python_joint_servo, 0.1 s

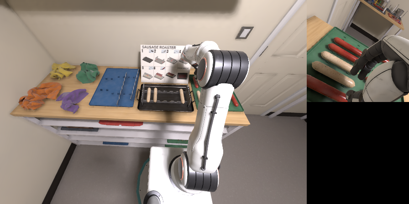R joints 3 30 88 -71 75 92, 700 -188 957, 11 -12 -99, 1 -99 12, 35, tips 21 38 177, 34 94 178, 10 95 178, -14 57 94, -30 56 84. Torso joints 477. Base. Head 3 53. Camera 16 160 1535, 60 3 -80, 5 -100 0
arm.servo_j([0.044, 0.520, 1.540, -1.241, 1.313, 1.601])
arm.gripper.move(0.035)
arm.move_thumb(0.021, 0.038, 0.177)
arm.move_index(0.034, 0.094, 0.178)
arm.move_middle(0.010, 0.095, 0.178)
arm.move_ring(-0.014, 0.057, 0.094)
arm.move_little(-0.030, 0.056, 0.084)
torso.move(0.477)
base.move(0.000, 0.000, 0.000)
head.move(0.052, 0.926)

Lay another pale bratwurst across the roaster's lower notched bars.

arm.servo_j([0.109, 0.584, 1.485, -1.267, 1.247, 1.618])
arm.move_thumb(0.022, 0.038, 0.177)
arm.move_middle(0.009, 0.096, 0.178)
arm.move_ring(-0.014, 0.057, 0.093)
